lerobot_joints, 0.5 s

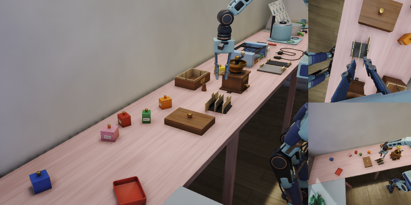R joints -41 33 -5 103 4 44 96, 422 300 950, 0 0 -100, 88 47 0, 30. Torso joints 400. Base. Camera -99 1704 1504, 50 -75 -43, -84 -54 -3
{"j1.pos": -41.2, "j2.pos": 33.3, "j3.pos": -5.1, "j4.pos": 102.6, "j5.pos": 4.3, "j6.pos": 44.4, "j7.pos": 96.1, "grip.pos": 22, "t1.pos": 400.1, "forward.pos": 0.0, "left.pos": 0.0, "turn_left.pos": 0.0}

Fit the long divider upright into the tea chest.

{"j1.pos": -42.5, "j2.pos": 40.9, "j3.pos": -9.5, "j4.pos": 97.3, "j5.pos": 9.5, "j6.pos": 42.3, "j7.pos": 110.9, "grip.pos": 22, "t1.pos": 400.1, "forward.pos": 0.0, "left.pos": 0.0, "turn_left.pos": 0.0}
